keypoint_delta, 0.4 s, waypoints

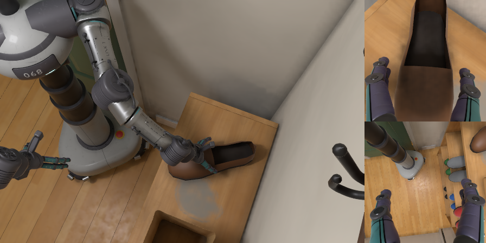R -307 850 211, 18 91 38, 90 0 -44, 83, tips 0 -50 96, 8 49 97, -8 49 97. L 91 1080 266, 60 79 13, 21 0 -98, 83, tips 0 50 96, 8 -49 97, -8 -49 97. Camera 1148, 1 95 32, 100 -1 0

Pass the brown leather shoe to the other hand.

R500500500 L514521503501499500501499500
